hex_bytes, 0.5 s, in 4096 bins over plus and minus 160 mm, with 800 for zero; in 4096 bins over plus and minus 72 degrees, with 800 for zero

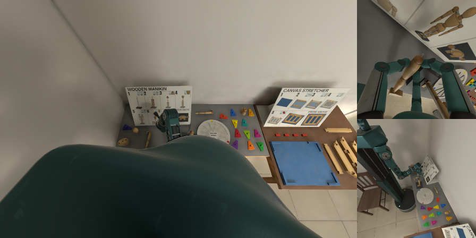R -56 760 309, 22 96 17, 96 -25 15, 25, tips 0 -25 153, 17 10 151, -17 10 151. Base. Head 23 64. Camera 1620, 0 90 45, 100 0 0

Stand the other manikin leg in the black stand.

94E82B7287509745FEEDF8007FE7F180E7F480B7F380080B800800800800800
